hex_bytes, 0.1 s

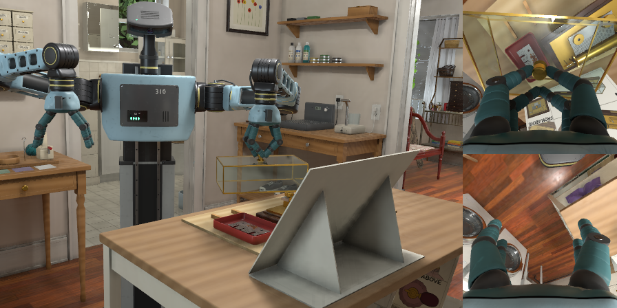R -435 195 1190, 0 100 0, 99 0 14, 112, tips 19 -66 131, 19 66 131, -19 66 131, -19 -66 131. L 92 214 1228, -1 100 -1, 98 1 19, 14, tips 18 15 129, 19 -16 130, -19 -4 126, -19 5 126. Base. Camera 435, 1 18 98, 100 -3 0

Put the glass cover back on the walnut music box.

8008008008008008000008008008008008008008008008008008008008019077FF801803722FF8800800800800800800800800800800800800800800800
